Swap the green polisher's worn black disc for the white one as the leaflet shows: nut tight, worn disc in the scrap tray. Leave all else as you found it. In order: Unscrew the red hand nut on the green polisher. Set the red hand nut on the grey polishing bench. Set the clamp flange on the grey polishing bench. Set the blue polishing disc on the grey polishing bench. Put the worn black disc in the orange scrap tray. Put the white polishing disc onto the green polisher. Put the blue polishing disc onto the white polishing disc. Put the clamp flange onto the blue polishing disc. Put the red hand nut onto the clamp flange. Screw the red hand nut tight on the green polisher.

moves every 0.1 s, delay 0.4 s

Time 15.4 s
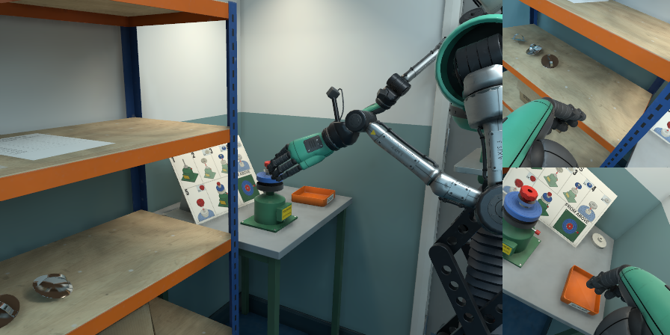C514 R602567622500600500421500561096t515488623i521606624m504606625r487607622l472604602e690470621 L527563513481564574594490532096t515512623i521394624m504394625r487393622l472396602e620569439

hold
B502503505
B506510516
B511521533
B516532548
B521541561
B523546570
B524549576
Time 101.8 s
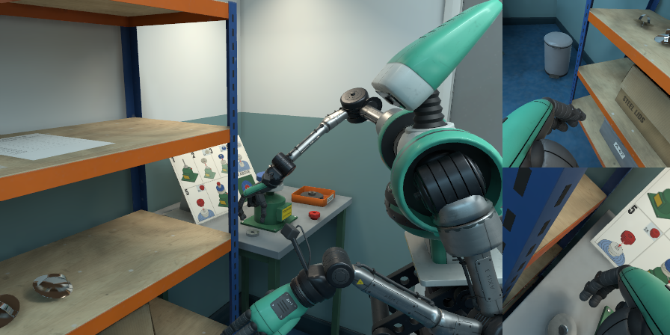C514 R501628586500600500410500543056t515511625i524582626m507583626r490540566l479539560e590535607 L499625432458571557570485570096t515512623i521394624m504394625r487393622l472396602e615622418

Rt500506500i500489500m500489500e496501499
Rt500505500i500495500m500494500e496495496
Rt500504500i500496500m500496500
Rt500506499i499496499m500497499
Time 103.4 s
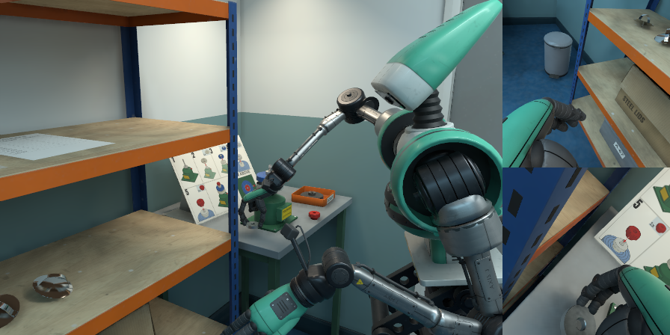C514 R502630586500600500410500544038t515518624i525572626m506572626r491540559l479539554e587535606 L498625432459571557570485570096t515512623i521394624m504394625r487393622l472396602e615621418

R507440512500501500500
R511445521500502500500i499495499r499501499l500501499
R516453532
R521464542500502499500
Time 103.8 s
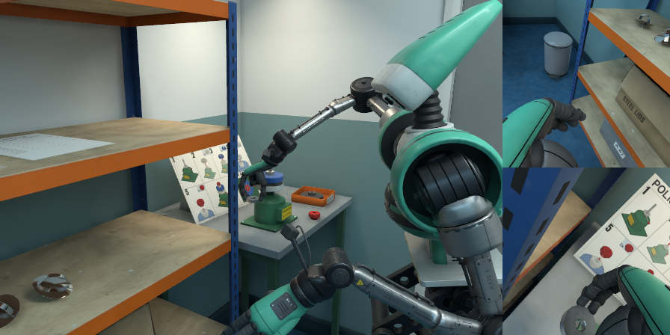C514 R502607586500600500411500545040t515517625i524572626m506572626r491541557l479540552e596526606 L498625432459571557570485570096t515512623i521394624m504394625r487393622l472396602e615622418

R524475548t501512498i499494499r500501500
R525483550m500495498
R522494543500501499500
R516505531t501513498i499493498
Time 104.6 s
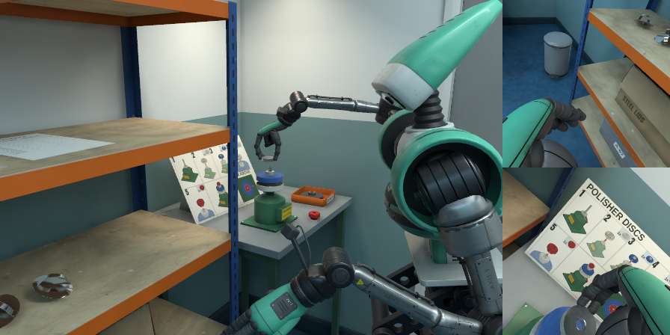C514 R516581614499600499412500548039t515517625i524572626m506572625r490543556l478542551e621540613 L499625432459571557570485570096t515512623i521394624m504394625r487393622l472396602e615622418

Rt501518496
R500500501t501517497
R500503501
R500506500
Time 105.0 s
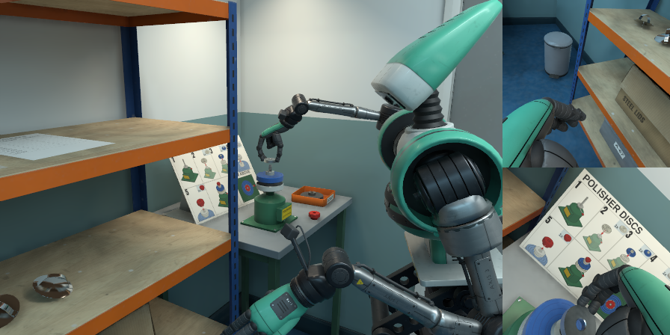C514 R517583617500600500412500548039t515518624i524572625m506571625r490543556l478542551e623547613 L498625432459571557570485570096t515512623i521394624m504394625r487393622l472396602e615622418

R500507500t501515497i498491498m500493498
R500508500
R500511500i499492498
R500514500t501517497i499491498
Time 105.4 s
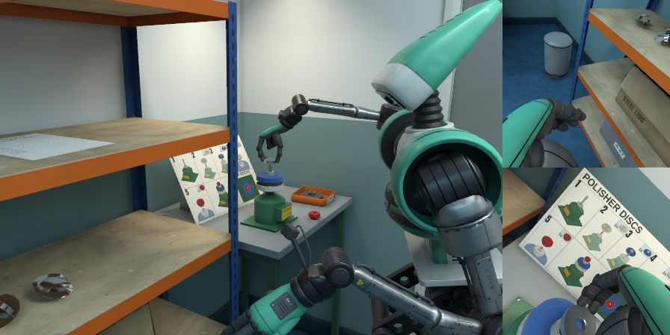C514 R517584617500600500412500548039t515518624i524572625m506571625r490543556l478542551e623547613 L498625432459571557570485570096t515512623i521394624m504394625r487393622l472396602e615622418

R500514500t501518497m500492498
R500512500t501514498i499493499m500494498
Rt500505500i500498500m500498500
Rt500499500i500501500m500501500
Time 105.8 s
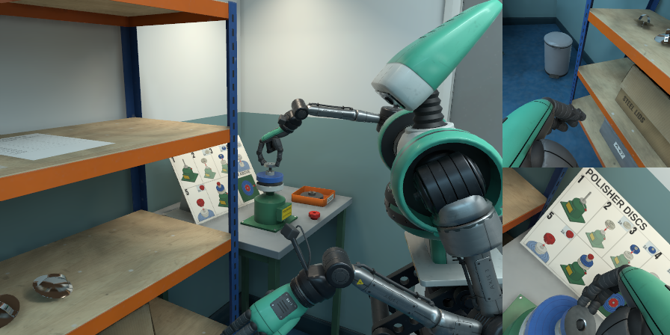C514 R517588617500600500412500548039t515518624i524572625m506571625r490543556l478542551e623549614 L498625432459571557570485570096t515512623i521394624m504394625r487393622l472396602e615622418

Rt500499500i500501500
Rt500498500i500502500m500502500
Rt500498500i500502500m500502500
Rt500495500i500506500m500507500r500499501l500499501
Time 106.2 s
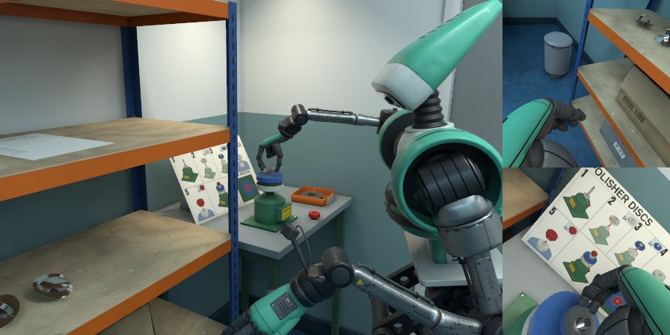C514 R517592617500600500412500548040t515517625i524573626m506572626r490543556l478542551e623552614 L499625432459571557570485570096t515512623i521394624m504394625r487393622l472396602e615622418

Rt500494500i500508500m500509500r500500503
R500499500t500497500r500499504l501498505
R500497500r500498507l501499504
R500486500
R501474500r500499505l500500502
R509466501502495502500r500500502
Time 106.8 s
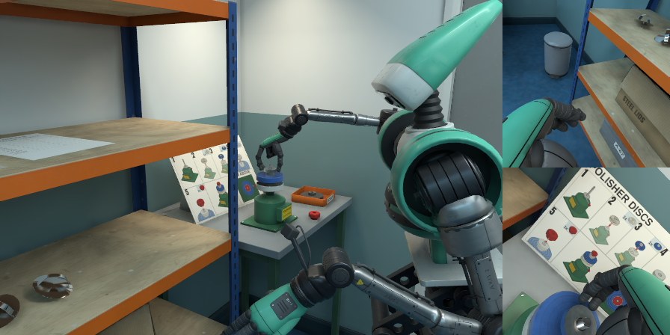C514 R517592617500600500412500548053t514511625i524579626m506579626r490542557l478541552e623552614 L499625432459571557570485570096t515512623i521394624m504394625r487393622l472396602e615622418

R518467501505489504500t501501500m500499500r500500502l500499504e505556498
R528478502507484506500i500499500l500500502
R536488505509484506500l501500502
R539495505510484506500
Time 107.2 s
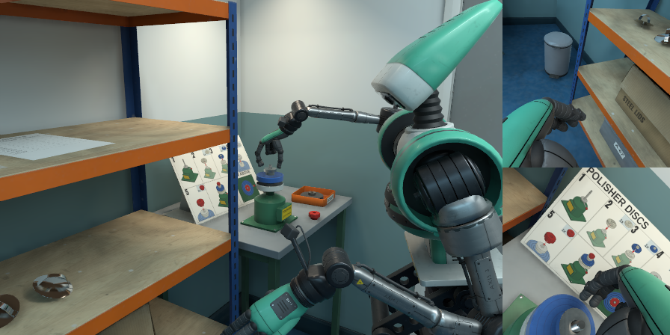C514 R517587617500600500412500548057t514511625i524582626m506583626r490540564l478540556e623549614 L498625432459571557570485570096t515512623i521394624m504394625r487393622l472396602e615622418

R540497505511485505500
R540498505512485505500
R541498506512484504500
R541498506512484503500
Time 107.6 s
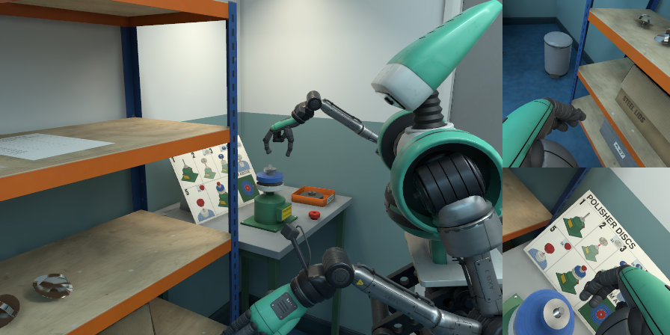C514 R526577619491599508406489531056t515511625i524582626m506582626r490540566l478539559e625576610 L499625432459571557570485570096t515512623i521394624m504394625r487393622l472396602e615622418

R542500506511484502500
R542507506509483499500
R541517506507481496500
R532529506505481493500
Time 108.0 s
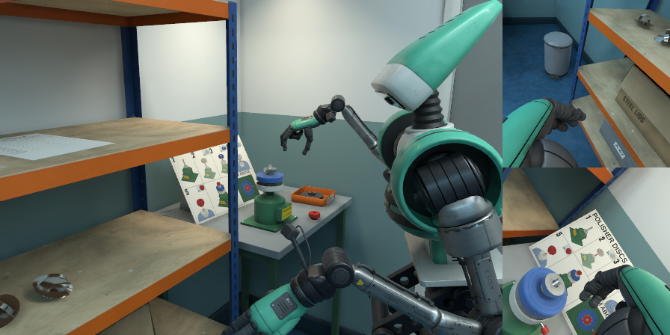C514 R542576621480596520403478508056t515511625i524582626m506582626r490540566l479539559e631595600 L499625432459571557570485570096t515512623i521394624m504394625r487393622l472396602e615622418

R521538505503481492500
R510542503500482490500
R503541501497483489500
R498539501495485488500
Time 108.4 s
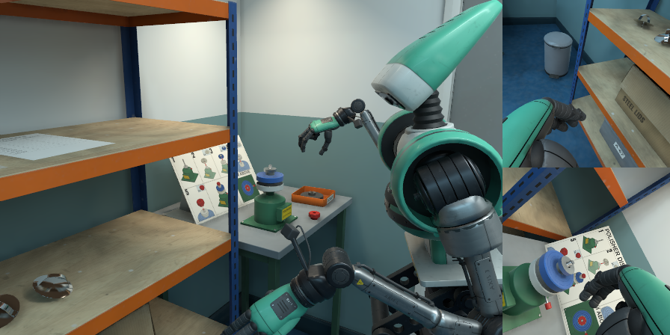C514 R558578624473592527404478482056t515511625i524582626m506582626r490540566l479539559e636604591 L499625432459571557570485570096t515512623i521394624m504394625r487393622l472396602e615622418

R495537500494485489500
R494537501493485489500e503485512
R494537500493484490500e506479516
R494537501493484490500e502479517
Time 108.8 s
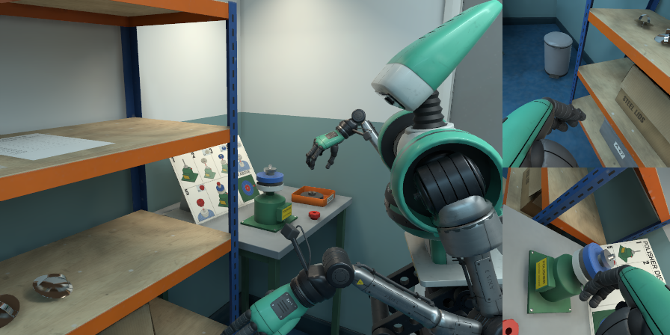C514 R563594626479595522410489459056t515511625i524582626m506582626r490540566l479539559e639606587 L499625432459571557570485570096t515512623i521394624m504394625r487393622l472396602e615622418

R494538501493485491500e494485516
R495534500494486493500
R496529500495489496500
R498516500498494498500
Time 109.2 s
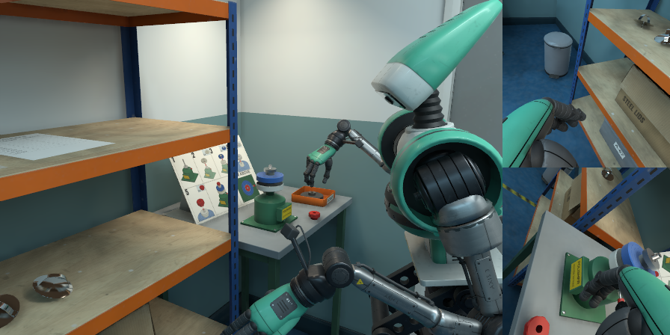C514 R562609625490599510420498441056t515511625i524582626m506582626r490540566l479539559e640600592 L498625432458571557570485570096t515512623i521394624m504394625r487393622l472396602e615621418

R499506500
hold
R500499500500500501500
hold
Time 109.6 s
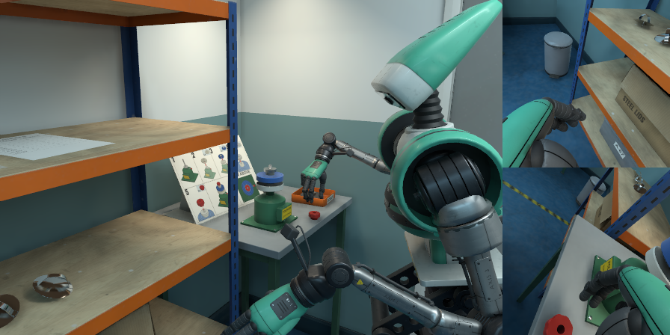C514 R560623625500600501433500426056t515511625i524582626m506582626r490540566l479539559e637595597 L498625432459571557570485570096t515512623i521394624m504394625r487393622l472396602e615622418

hold
R500509499
R500519499
R501526499
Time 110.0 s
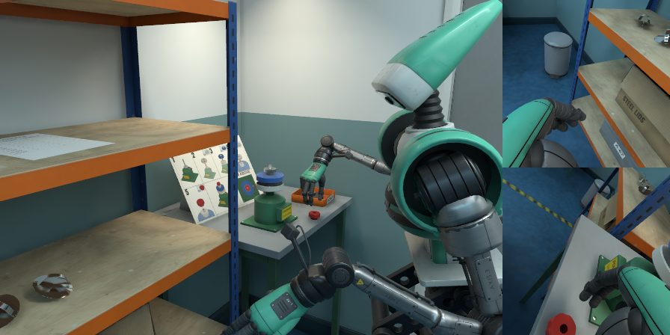C514 R560625625500600500434500425056t515511625i524582626m506582626r490540566l479539559e637595597 L499625432458571557570485570096t515512623i521394624m504394625r487393622l472396602e615622418

R500526500
R500522500
R500516500t500502500i500497500m500497500
R500508500500499500500t500508500i500492500m500491500
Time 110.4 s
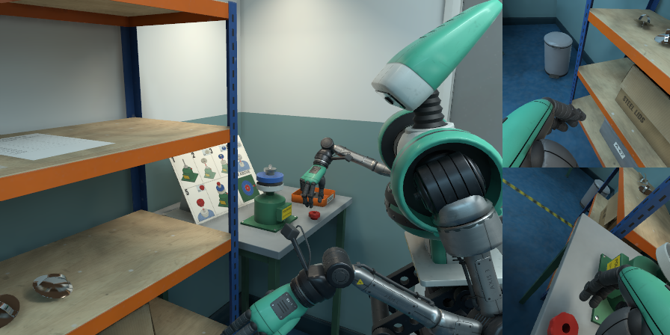C514 R560628625500600500434500425056t515511625i524582626m506582626r490540566l479539559e637596597 L499625432459571557570485570096t515512623i521394624m504394625r487393622l472396602e615622418

Rt500512500i500488500m500487500
Rt500511500i500494500m500494500
Rt500499500i500494500m500495500
R500500500500501500500t501510498i499494499m500494498r500500499l500500499
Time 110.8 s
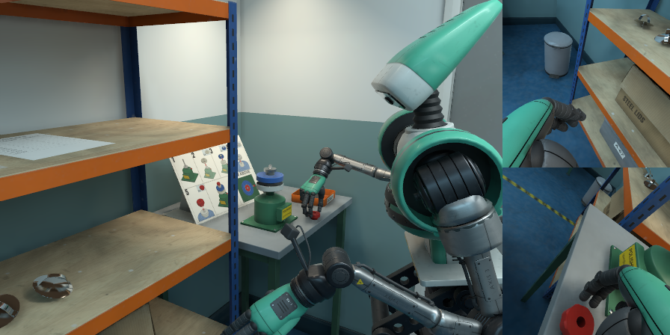C514 R560637625500600500434500425055t515512625i524581626m506581626r490540566l479539559e637598595 L499625432459571557570485570096t515512623i521394624m504394625r487393622l472396602e615622418

Rt502523494i498488497m500488496r500500497l500500497
Rt503534489i498485495m500486494
Rr500500497l501500497
Rt502534489i498482495m499484494r500500497l501501498
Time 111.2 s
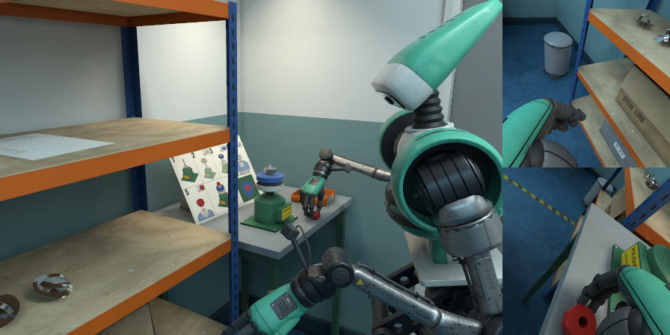C514 R560638625500600500435500424039t515519625i524573626m506572626r490540566l479539559e637598595 L499625432459571557570485570096t515512623i521394624m504394625r487393622l472396602e615622418

R500492499t502533490m499483494r500500497l501501498
R500479499t502532490r500500497l500500498
R498463500500496500500t503531490i498483496m500484494r500500497l500500498
R494451500500490500500t503528492i498485497m500486495l500500498e491478519
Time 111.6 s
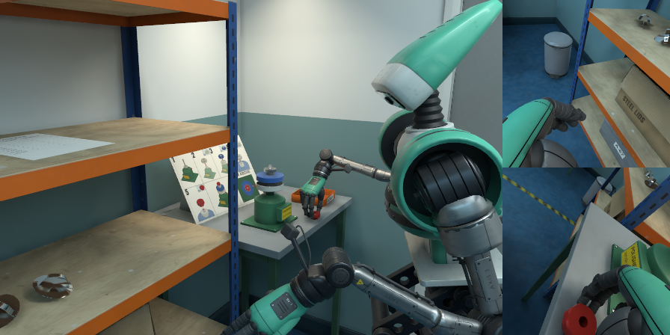C514 R560638625500600500434500425036t516521624i524572625m506571625r490540563l479539556e637598595 L499625432459571557570485570096t515512623i521394624m504394625r487393622l472396602e615622418

R490445499500484500500t502526493i498486497m500487496r500501497l500501498e489463528
R486443498500481500500t502525494m500488496e485455530
R482444497500480500500t502523494i498487497l500501499e481444531
R477444496500481500500t501521495i498488497m501489496r500501499l500501499e477436528
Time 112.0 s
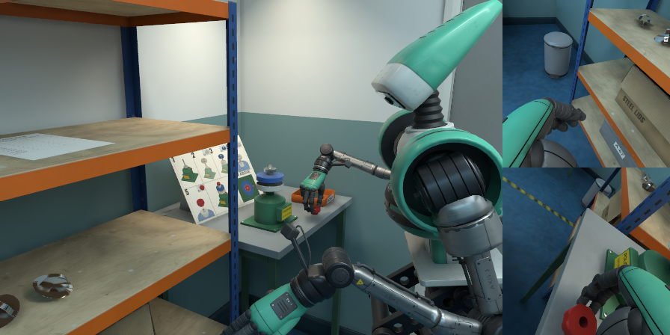C514 R560631625500600500435500424035t515520624i524571625m505570625r490540560l479540553e637597596 L499625432459571557570485570096t515512623i521394624m504394625r487393622l472396602e615622418

R474451495500482500500e477426522
R475460496500485500500r499502499e477414513
R475467498500487500500t502525494i498487497m499488496e473412503
R470470497500487500500t502527493
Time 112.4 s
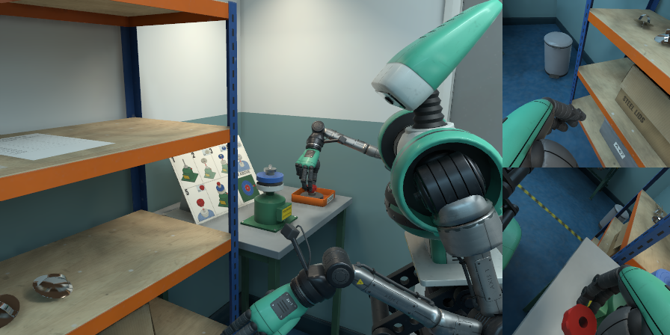C514 R554609624500600500456500410036t515520624i524571626m505570626r490541557l478541551e631580608 L499625432458571557570485570096t515512623i521394624m504394625r487393622l472396602e615621418

R458471493499484501500i498486497m499487496
R450472492500482501500
R448475491500482501500
R456484491500484501500t502526493m500488496e438495481
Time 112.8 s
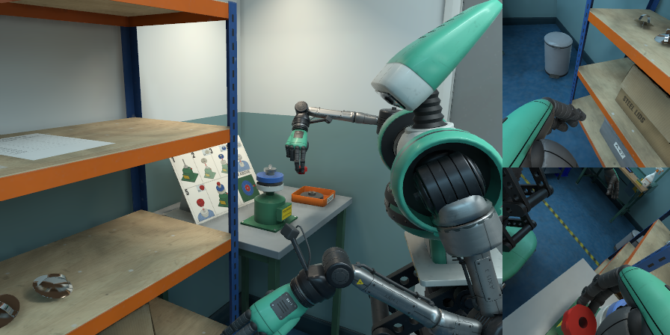C514 R545591623501600501476501403036t515520624i524571626m506570625r490542556l478542551e621546613 L498625432459571557570485570096t515512623i521394624m504394625r487393622l472396602e615622418

R468496493500488501500e455507486
R482504497500493500500t502525494i498487497e473511492
R493504499t502524494m501489496e488506497
R499501500
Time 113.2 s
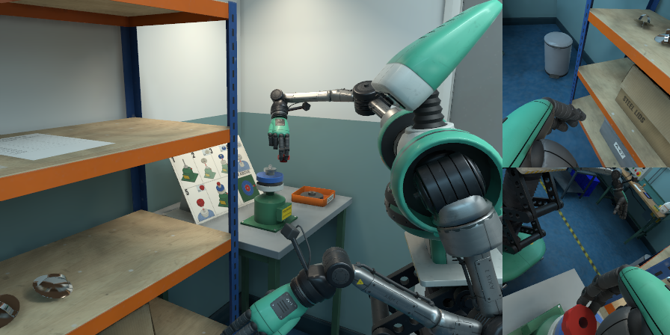C514 R527581620501600500500500400036t515520624i524571626m505570626r490543556l478542551e595528607 L498625432458571557570485570096t515512623i521394624m504394625r487393622l472396602e615622418

hold
hold
R500503500
R500506500
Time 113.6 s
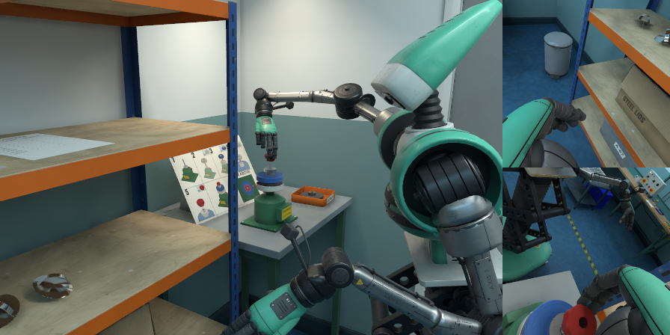C514 R517580617500600500512500401036t515520624i524571626m506570626r490543556l478542551e582531602 L498625432459571557570485570096t515512623i521394624m504394625r487393622l472396602e615622418

R500508500
R500508499
R500509499
R500508500
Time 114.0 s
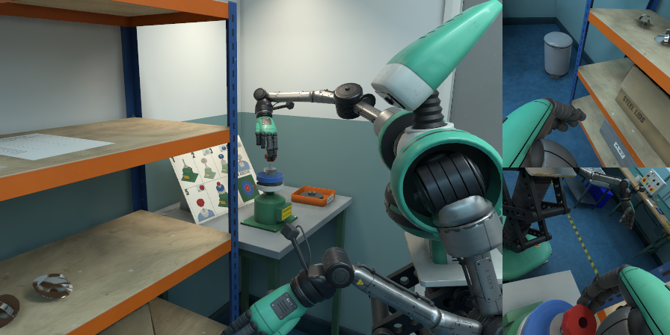C514 R517581617500600500511500401036t515520624i524571626m506570626r490543556l478542551e582531602 L498625432458571557570485570096t515512623i521394624m504394625r487393622l472396602e615622418

R500505501
R500503501
hold
hold
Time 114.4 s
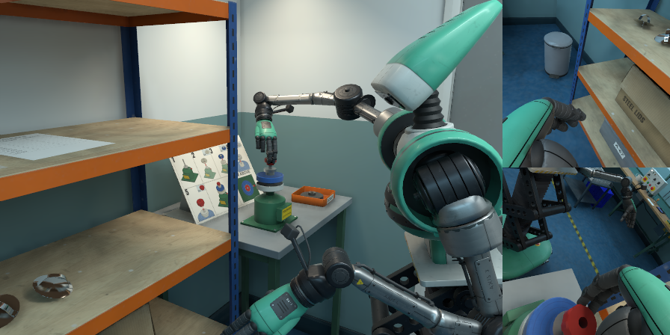C514 R517584617500600500511500401036t515520624i524571626m506570626r490543556l478542551e582532603 L498625432459571557570485570096t515512623i521394624m504394625r487393622l472396602e615622418

hold
R501500501500521500500t502525493m499488496
R501500502501541500500e548502519
R501499502500553501500
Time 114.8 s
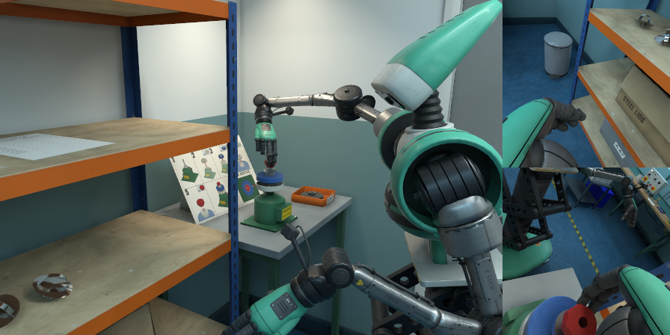C514 R517586617500600500511500401036t515520624i524571626m507570626r490543556l478542551e582533603 L498625432459571557570485570096t515512623i521394624m504394625r487393622l472396602e615622418

R501498502500554501500
R501499502500555501500t503525493i499485496m500486495
R501499501500555500500
R502499501500554501500
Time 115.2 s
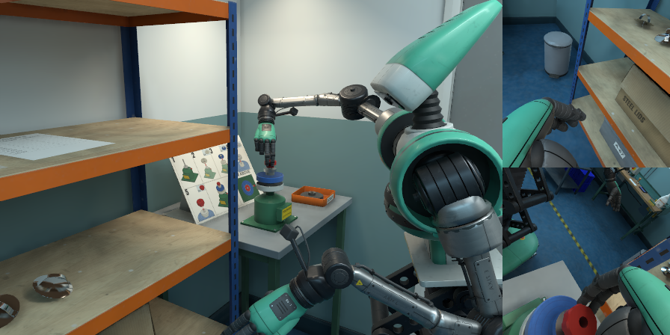C514 R517586617501600501486501401036t515521624i524572626m506571626r490543556l478542551e590532607 L498625432459571558570484570096t515512623i521394624m504394625r487393622l472396602e615622418

R501500501500554501500i497484496
R500499500500554501500t503525493m500485495
R500499500501555500500i497483496
R500499500501555500500t502527493m500485495
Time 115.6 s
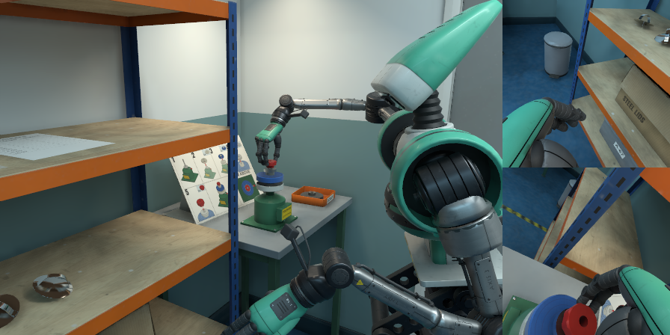C514 R517586617501600500422501437036t515521624i525572626m506572626r490543556l478542551e613538612 L498625432459571558570484570096t515512623i521394624m504394625r487393622l472396602e615622418

R500499500501554500500
R500499500500554500500
R500498501500554500500t502526493i498485496m500487496
R500498501500554500500e466435488
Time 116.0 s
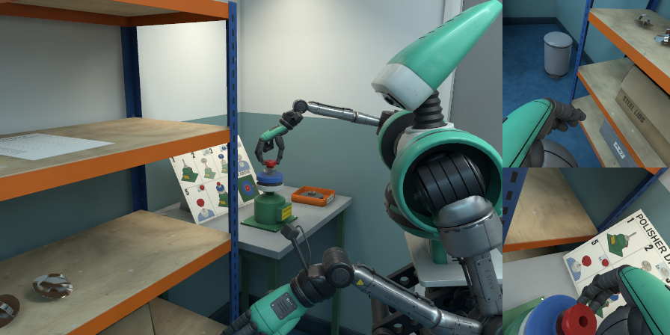C514 R517586617500600500400500506036t516521624i524572626m506571626r490543556l478542551e624554614 L499625432459571557570485570096t515512623i521394624m504394625r487393622l472396602e615622418

R500498500501554500500t502525494i498487497m500489497
R500498500500554500500t502524494i498488497
R499499500500551500500t501518496i499491498m500492497
R499499500500533500500t501506499i500497499m500497499
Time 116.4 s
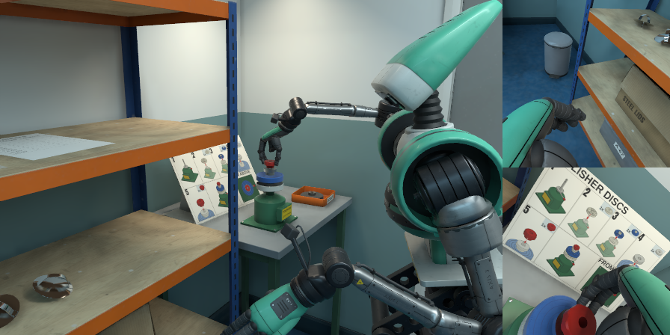C514 R517586617500600499431501572036t515520625i524571626m506570625r490543556l478542551e619540613 L499625432458571557570485570096t515512623i521394624m504394625r487393622l472396602e615622418

R499498500500509500500t501500500i500501500m500501500
R500498501499479501500t502499500i500502500m500501500
R500499501499455500500t502499500i500502500m500501500
R501500501499443500500t501499500i500503500m500502500
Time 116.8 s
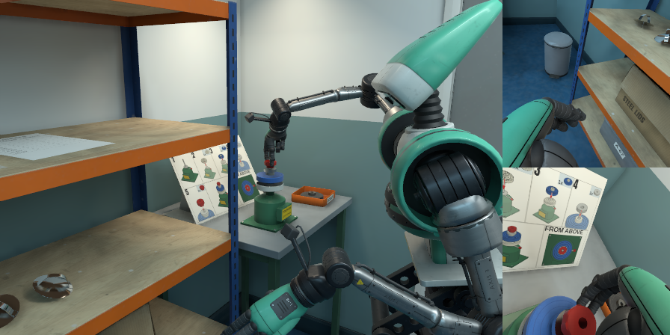C514 R517586617500600500496500600036t514519625i524571626m507570626r490543556l478542551e602521605 L498625432459571557570485570096t515512623i521394624m504394625r487393622l472396602e615622418

R501500500500440500500t500496500i500506500m500506500r500499501l500499501
R501501500500440501500t499495500i499507500m500508500r500497503
R500501499500441500500t499497500i499505500m500506499r500498506l501498505
R499501499500442500500t499500500r500499504l501499504
